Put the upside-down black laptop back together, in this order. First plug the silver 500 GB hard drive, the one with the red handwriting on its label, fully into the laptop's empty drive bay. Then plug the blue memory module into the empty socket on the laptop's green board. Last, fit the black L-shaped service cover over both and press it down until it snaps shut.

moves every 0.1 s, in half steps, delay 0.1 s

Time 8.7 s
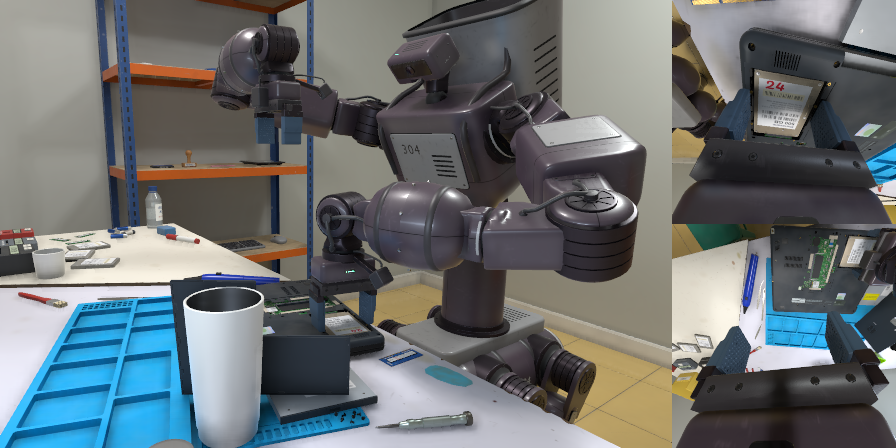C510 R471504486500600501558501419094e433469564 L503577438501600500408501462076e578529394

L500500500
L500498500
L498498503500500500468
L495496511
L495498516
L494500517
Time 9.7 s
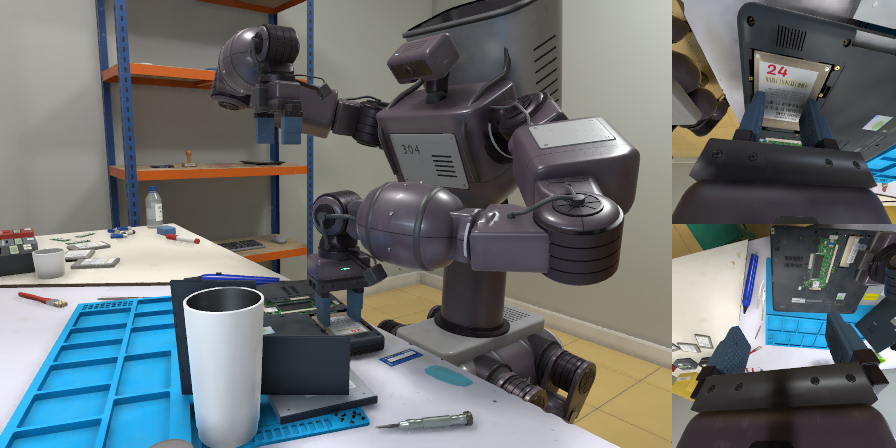C510 R471504486500600501558501419094e433469564 L502577442502600501407502462044e574530395

hold
hold
L500504500
L500508500
L500514500
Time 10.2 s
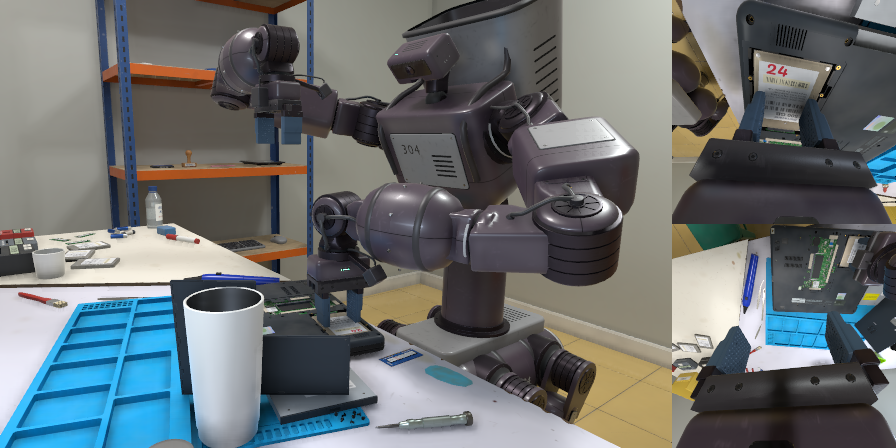C510 R471504486500600501558501419094e433469564 L501577442502600501407502462044e574530396

L500518500
L500524500
L500526500
hold
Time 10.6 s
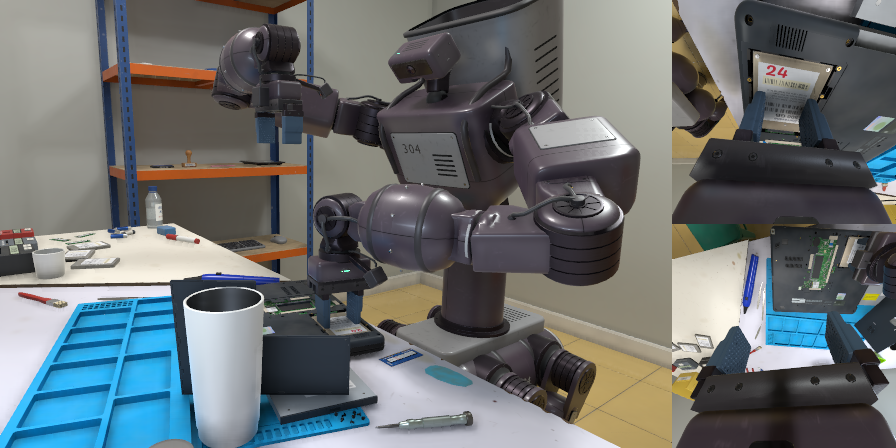C510 R471504487499600500558501419094e433469564 L501578442500600500407500462044e575530396

hold
hold
hold
L501512498
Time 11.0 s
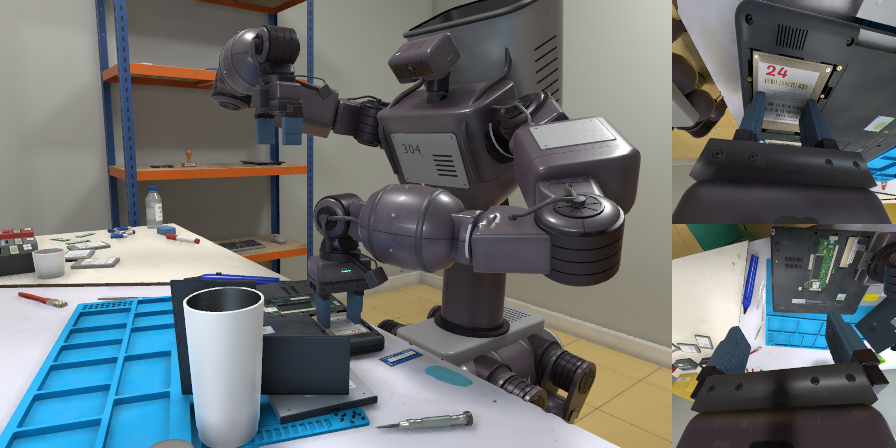C510 R471504487500600501558501419094e433469564 L502578442500600500407500462044e575531396

L506496494502498497533
L523484479502492497500
L546474460500486500500
L563476447500482500500
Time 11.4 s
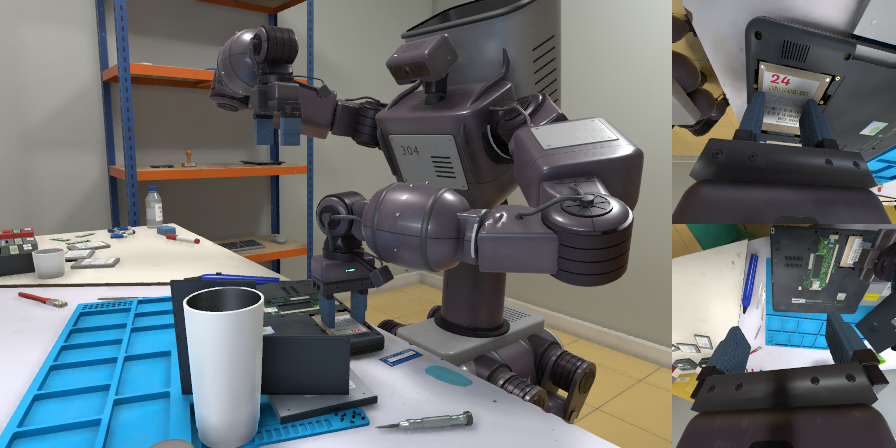C510 R471504486500600501558501419094e433469564 L504576439501600501409501459044e577530394

L572490441500480500500
L573498435500480500500
L571502438499482502500
L559512450499486502500
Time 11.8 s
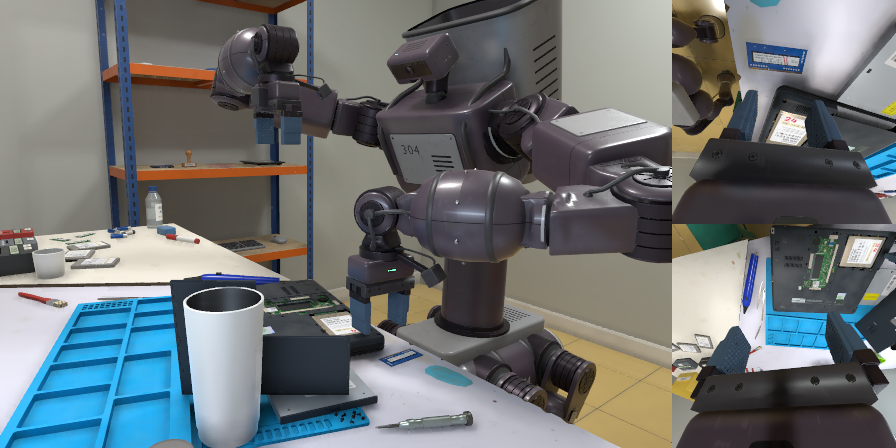C510 R471504486500600501558501419094e433469564 L519573426500600500416500446067e595521390

L543526465500492500500
L523530479
L508524491
hold
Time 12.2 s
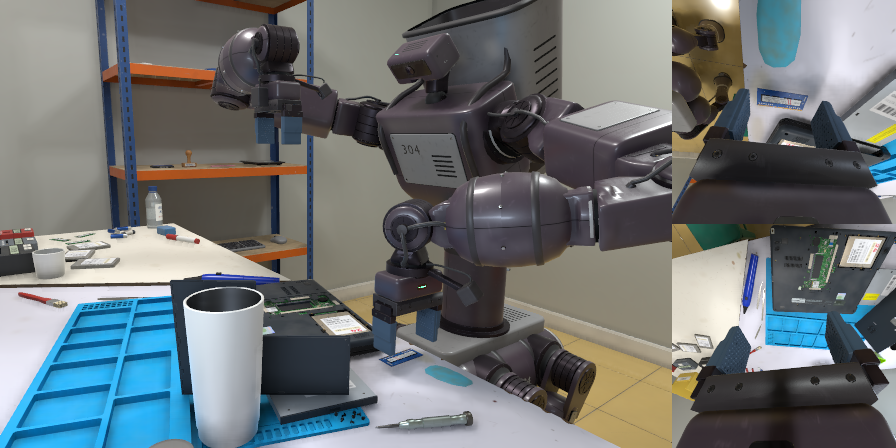C510 R471504486500600501558501419094e433469564 L527578419500600500418500442077e607517390

L500504500
L500502500
hold
hold
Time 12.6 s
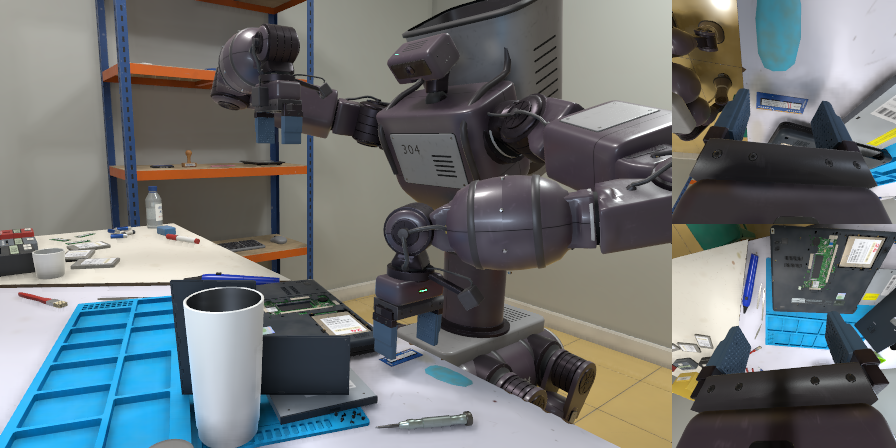C510 R471504486500600501558501419094e433469564 L527579419500600500418500442077e607517390

hold
L502508501
L502516501501498498500
L502524501
L500526500
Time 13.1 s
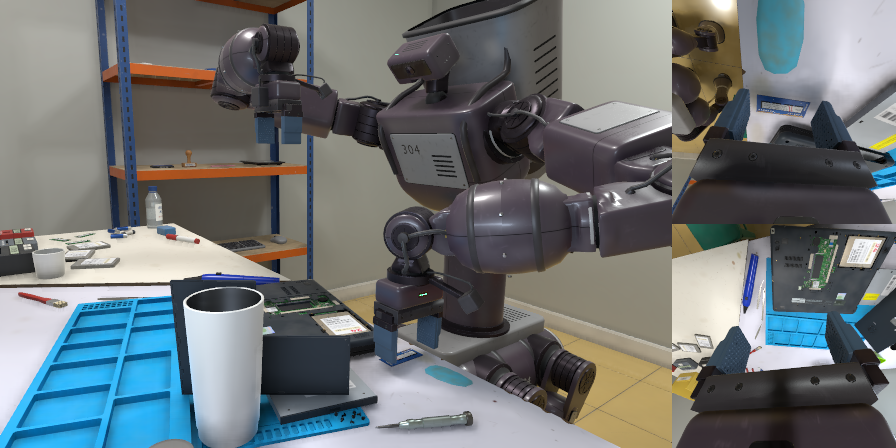C510 R471504486500600501558501419094e433469564 L527581420500600500419501442077e607518390

L503520499502500501500
L503512499
hold
hold
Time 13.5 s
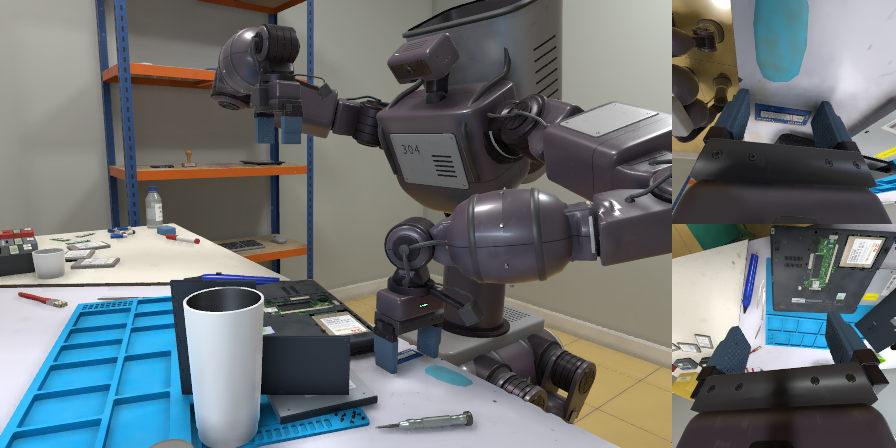C510 R471504486499600500558501419094e433469564 L528584420500600501419501441077e607520390

L500504500
L500504500500500500497
hold
hold
L500504500500500500497
